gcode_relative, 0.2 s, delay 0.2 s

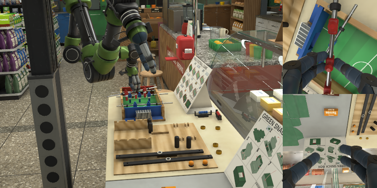R 346 -665 1305, 35 2 -94, -6 100 0, 36, tips 0 -27 145, 12 26 147, -12 26 147. L 341 239 952, 11 -27 -96, -40 87 -29, 8, tips 0 13 145, 12 -12 147, -12 -12 147. Base. Camera 234 -1723 1559, 7 95 -31, 100 -8 -4

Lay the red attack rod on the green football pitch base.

T1 G91 G1 X0.0 Y0.0 Z0.0 A0.0 B0.0 C0.0 S35.4
T2 G91 G1 X9.2 Y15.4 Z-17.2 A3.3 B0.8 C-6.5 S0.0
